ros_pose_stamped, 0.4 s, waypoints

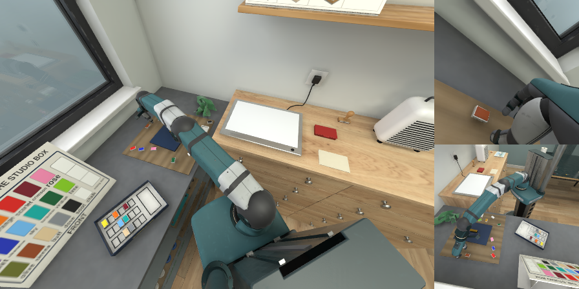R 792 297 52, 1 -12 -99, 87 50 -5, 17, tips 15 24 125, 16 69 125, 6 43 73. Base. Camera 8 146 710, 54 -22 -81, -37 -93 0
pose: {position: {x: 0.7915, y: 0.2973, z: 0.0517}, orientation: {x: 0.499, y: 0.865, z: -0.048, w: 0.032}}
gripper: {position: 0.0172}
thumb: {thumb_x: 0.0150, thumb_y: 0.0241, thumb_z: 0.1246}
index: {index_x: 0.0156, index_y: 0.0693, index_z: 0.1250}
middle: {middle_x: 0.0064, middle_y: 0.0434, middle_z: 0.0735}
base: {forward: 0.0000, left: 0.0000, turn_left: 0.000}

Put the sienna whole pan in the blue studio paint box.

pose: {position: {x: 0.7839, y: 0.3164, z: 0.0521}, orientation: {x: 0.355, y: 0.922, z: -0.086, w: 0.127}}
gripper: {position: 0.0173}
thumb: {thumb_x: 0.0152, thumb_y: 0.0240, thumb_z: 0.1247}
index: {index_x: 0.0155, index_y: 0.0694, index_z: 0.1249}
middle: {middle_x: 0.0064, middle_y: 0.0433, middle_z: 0.0743}
base: {forward: 0.0005, left: 0.0000, turn_left: 0.000}
